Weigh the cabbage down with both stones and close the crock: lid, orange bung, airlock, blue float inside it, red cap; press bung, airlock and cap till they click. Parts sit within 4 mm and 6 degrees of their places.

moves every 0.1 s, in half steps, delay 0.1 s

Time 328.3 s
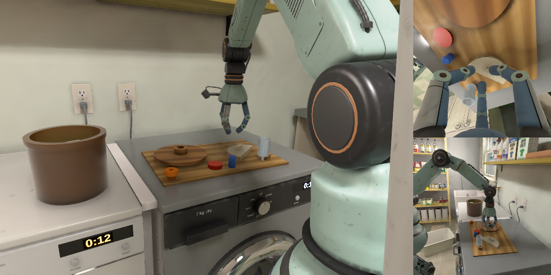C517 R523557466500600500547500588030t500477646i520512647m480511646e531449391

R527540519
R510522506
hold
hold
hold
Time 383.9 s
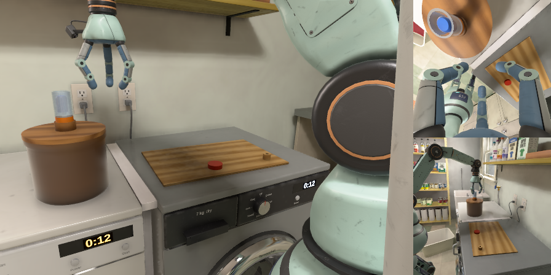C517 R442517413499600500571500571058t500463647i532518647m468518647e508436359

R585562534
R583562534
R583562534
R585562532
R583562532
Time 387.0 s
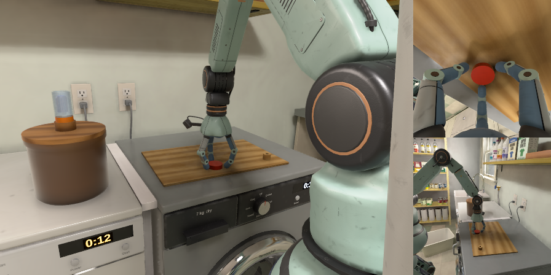C517 R507576440500600500571500571053t500466647i531518647m470517647e522447386

Rt500505500i495497500m505497500
Rt500505500i496497500m505497500
Rt500505500i496497500m505497500
Rt500505498i493496497m508496497
Rt500517493i477487489m522488489
Rt500528486i465480478m534480477
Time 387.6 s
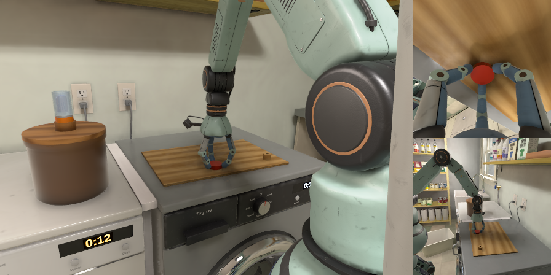C517 R507576440500600500571500571042t500472647i526515647m475514647e522447386

Rt500531483i462478473m537479473
R500498500i463478474
R500486500t500530484m536480475
R498470500
R490448496
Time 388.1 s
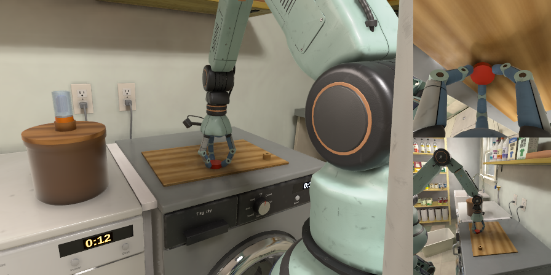C517 R507574440500600500571500571038t500474645i524515646m477513646e523445384

R478430491
R462422485
R447420479
R433424474
R425430470
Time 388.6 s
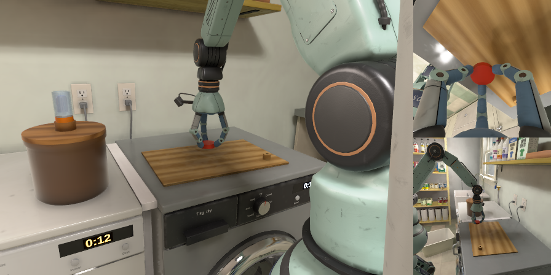C517 R499557436500600501571499571038t500474646i524515646m477513646e523438374

R423438468
R419440468
R417444468
R415448466
R415450466
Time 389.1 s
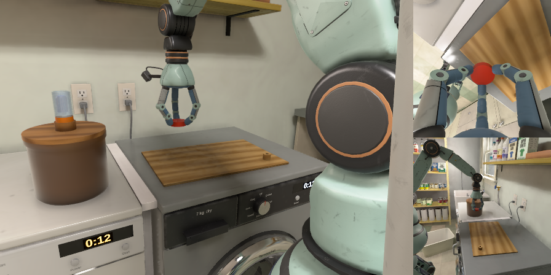C517 R478539428500600501571499571038t500474646i524515646m477513646e519434364

R413450466
R413450466i464476474m536480475
R413450466
R413452466
R413452466
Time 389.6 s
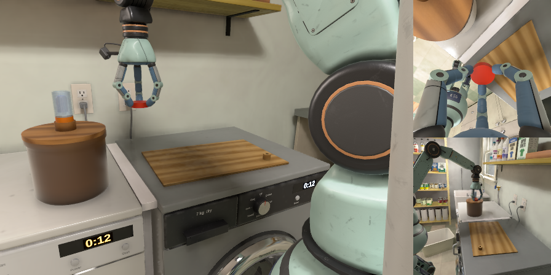C517 R452524417500600500571499571038t500474646i525514646m477513646e511435360

R413452466
R413450466
R411454466
R413462466
R421482468
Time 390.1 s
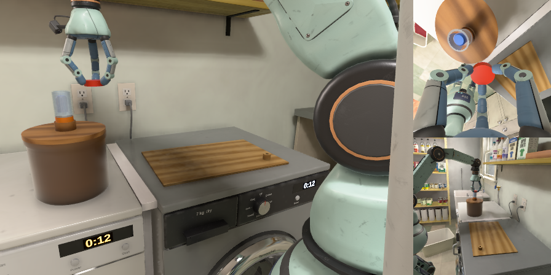C517 R430512408500600500571500571038t500474646i525514646m477513646e501441359

R435500474
R460516485
R480524491
R494518498
hold
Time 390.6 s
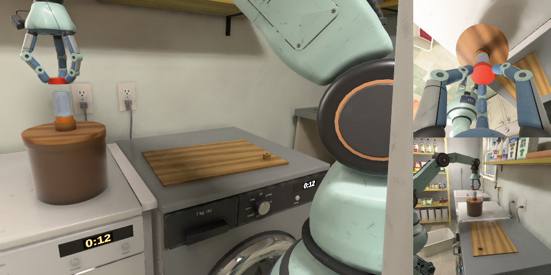C517 R416512402501600500571500571038t500474646i525514646m477513646e491449360

hold
hold
R500502500
R502506500
R502510500
R502510500
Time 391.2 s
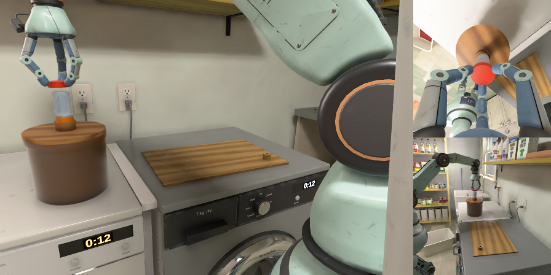C517 R416514402500600500571500571038t500474646i525514646m477513646e491448360

R502510500502500502500
R500510500
R500510500500500500500
R500512500
R500512500
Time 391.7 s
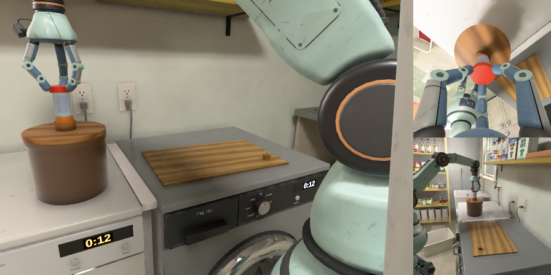C517 R416516402499600501571500571038t500474646i525514646m477513646e492448360

R500510500
R500508500
hold
R500500500
hold
hold
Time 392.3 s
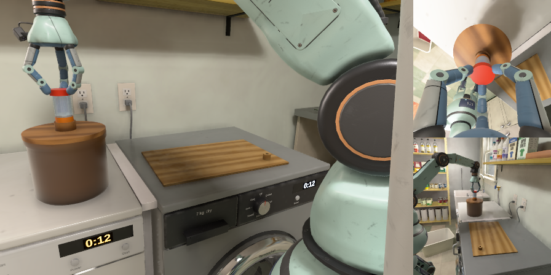C517 R416518402499600501571500571038t500474646i525514646m477513646e492448360

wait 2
Ri463477473m535480477
R500502500
R500508500
R500516500
R500522500
R498528500
R498532500i463478475m536479475
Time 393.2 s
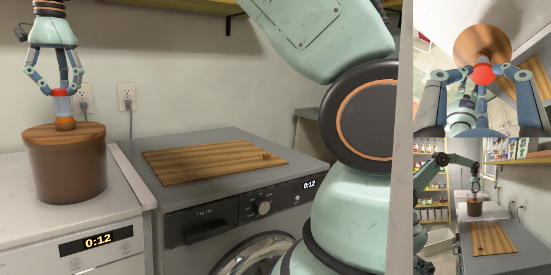C517 R416519402499600501571500571038t500474645i525514646m477513646e492448360

R500536500
R498536502
R498536502
hold
hold
R498524502
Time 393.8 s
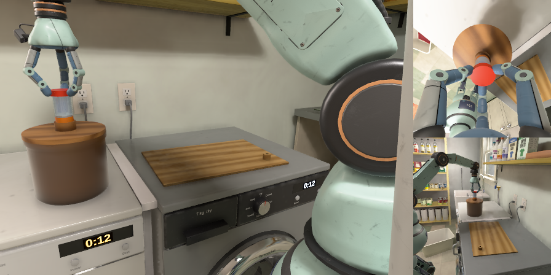C517 R416519402498600501571500571038t500474645i525515645m478513645e492448360

R498512502
R498510500
hold
hold
R498506500
R498502500t500522490i470483484m528483484
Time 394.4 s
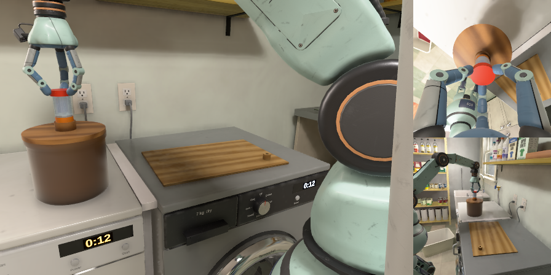C517 R416519402499600501571500571038t500474645i525515646m478513645e492448360

Rt500508497i489493496m511494496
R500504500t500499500i501500500m499500500
Rt500497500i502501500m498501500
Rt500495500i504502500m497502500
Rt500493501i505502500m494503500
Rt500494501i505502500m493503500
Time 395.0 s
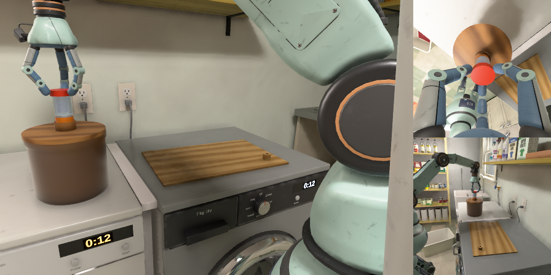C517 R416519402500600501571500571045t500470645i528516646m475515646e492448360

Ri502501500m495502500
R500496500
R500482500
R502466500t500493500i505503500m494503500
R516452492t500482500i514508500m485509500
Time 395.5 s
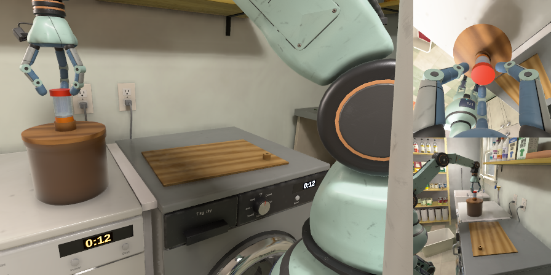C517 R416517402499600501571500571056t500465646i532518646m469518646e492448360

R532446485
R559456472i510506500m490506500
R581474462
R589486458
R583496462
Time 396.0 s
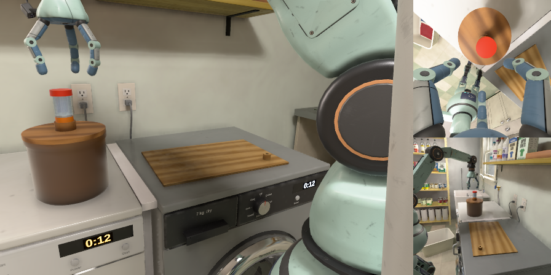C517 R428506397499600501571500571089t500447646i545526646m455526646e504437353

R565500470
R545500479
R520500491
hold
R500502500
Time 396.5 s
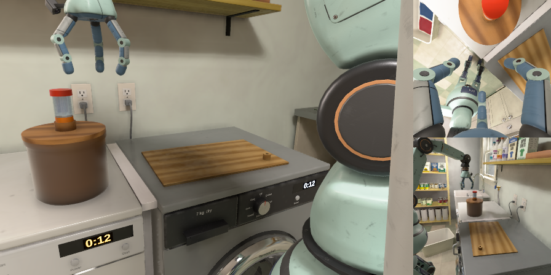C517 R443505390499600501571500571090t500447646i546526646m454526646e518428346

hold
hold
hold
hold
hold
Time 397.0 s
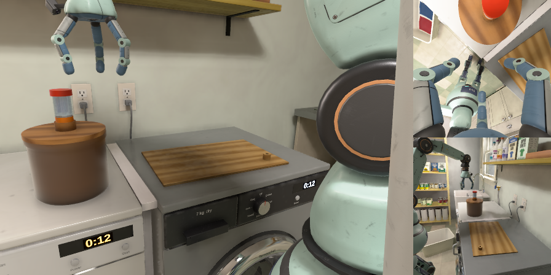C517 R443506390499600501571500571090t500447646i546526646m454526646e517428346

hold
hold
hold
hold
hold
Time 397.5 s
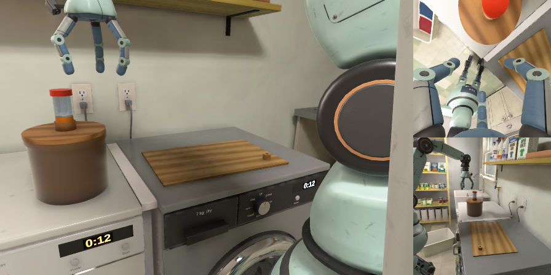C517 R443506390499600501571500571090t500447646i546526646m454526646e517428346

done
